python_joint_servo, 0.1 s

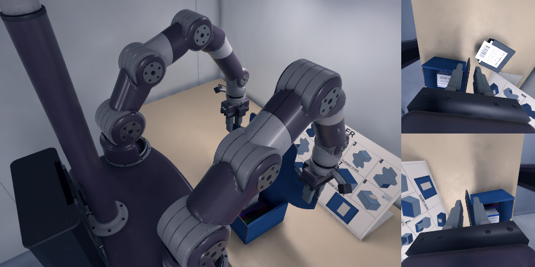R joints -6 50 -5 105 0 31 -84, 486 -146 232, 0 0 -100, -100 0 0, 27. L joints 7 34 26 85 0 35 -97, 485 242 230, -1 0 -100, 100 0 -1, 28. Torso joints 906. Base. Camera -62 -437 951, 38 65 -66, 85 -53 -3
right.servo_j([-0.101, 0.871, -0.094, 1.826, -0.001, 0.541, -1.467])
right.gripper.move(0.027)
left.servo_j([0.122, 0.600, 0.461, 1.479, -0.007, 0.607, -1.690])
left.gripper.move(0.028)
torso.move(0.906)
base.move(0.000, 0.000, 0.000)

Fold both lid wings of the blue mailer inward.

right.servo_j([-0.101, 0.870, -0.094, 1.827, -0.001, 0.542, -1.467])
right.gripper.move(0.024)
left.gripper.move(0.025)
